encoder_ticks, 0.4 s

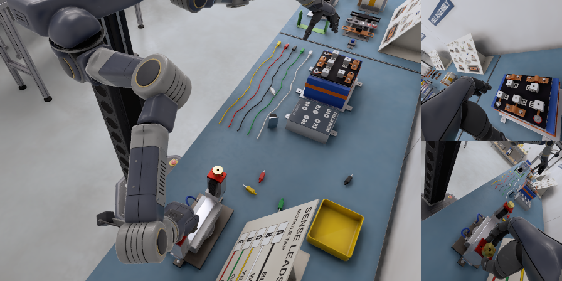R joints 8 102 121 53 -106 -108 -158, 488 -370 171, 0 -1 -100, -25 97 -1, 30, tips 16 25 124, 23 70 125, 7 70 126, -10 42 56, -22 42 51. L joints 85 69 -65 104 39 -94 55, 442 510 231, 8 1 -100, -59 -81 -6, 96, tips 15 12 123, 21 -106 124, 4 -106 125, -13 -107 122, -28 -104 102. Torso joints 639. Base. Camera 754 -587 902, -38 52 -76, 81 59 -1
2141,3212,3425,2652,844,821,250,30,16,25,124,23,70,125,7,70,126,-10,42,56,-22,42,51,3012,2834,1314,3226,2494,981,2671,96,15,12,123,21,-106,124,4,-106,125,-13,-107,122,-28,-104,102,639,0,0,2048

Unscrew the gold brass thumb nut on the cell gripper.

2079,3284,3399,2947,1060,1014,544,32,15,23,124,24,70,126,7,71,126,-10,41,63,-21,40,58,3012,2834,1314,3225,2495,981,2670,96,15,12,123,21,-106,124,4,-106,125,-13,-107,122,-28,-104,102,639,0,0,2048
